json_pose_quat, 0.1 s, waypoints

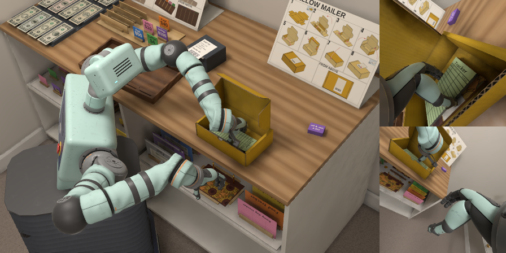R 430 -353 971, -1 0 -100, 91 41 -1, 56, tips 13 5 104, 18 74 105, 3 73 105. L 582 -41 829, -11 14 -98, -79 -61 0, 60, tips 13 -4 105, 17 -77 105, 4 -77 106. Base. Camera 322 -1284 2230, 6 69 -72, 98 -16 -8
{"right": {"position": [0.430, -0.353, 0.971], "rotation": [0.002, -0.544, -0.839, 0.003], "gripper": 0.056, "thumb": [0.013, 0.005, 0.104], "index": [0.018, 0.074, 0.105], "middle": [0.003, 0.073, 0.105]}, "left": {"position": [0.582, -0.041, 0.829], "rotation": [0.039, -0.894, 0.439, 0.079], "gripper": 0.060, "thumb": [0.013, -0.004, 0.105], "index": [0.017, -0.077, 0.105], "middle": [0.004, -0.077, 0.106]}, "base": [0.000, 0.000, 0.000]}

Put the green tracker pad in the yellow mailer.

{"right": {"rotation": [0.001, -0.540, -0.842, 0.005], "gripper": 0.057, "index": [0.018, 0.073, 0.105]}, "left": {"rotation": [0.039, -0.895, 0.437, 0.082], "gripper": 0.046, "thumb": [0.014, -0.005, 0.105], "index": [0.017, -0.075, 0.105], "middle": [0.004, -0.076, 0.106]}, "base": [0.000, 0.001, -0.001]}
